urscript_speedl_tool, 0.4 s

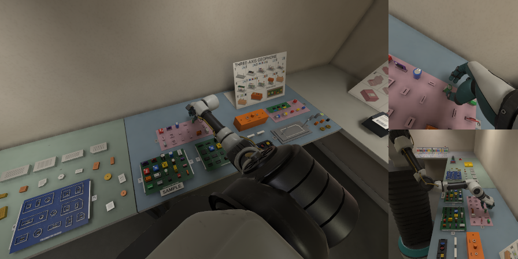R -9 678 633, -17 98 -3, -36 -3 93, 28, tips 15 25 124, 24 68 125, 6 68 125, -10 41 66, -21 39 59. Base. Head -41 52. Camera 737, 0 79 62, 100 0 0

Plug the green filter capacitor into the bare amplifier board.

speedl(in_tool([-0.001, -0.003, 0.001, 0.00, 0.01, -0.01]), a=5)
rq_move(181)
set_thumb([0.000, 0.000, 0.000])
set_index([0.000, 0.000, 0.000])
set_middle([0.000, 0.000, 0.000])
set_ring([0.000, 0.000, 0.000])
set_little([0.000, 0.000, 0.000])
set_base([0.000, 0.000, 0.000])
set_head([0.00, 0.00])
